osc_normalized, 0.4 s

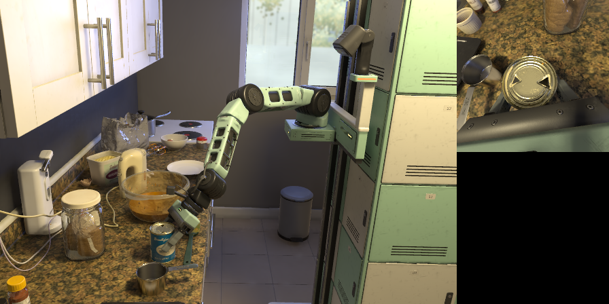R 756 446 966, 63 31 -71, 44 -90 0, 72. Camera 583 1480 1592, -2 -95 -31, -100 1 3

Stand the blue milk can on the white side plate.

[0.029, -0.103, 0.326, -0.001, 0.001, -0.173, -0.13]
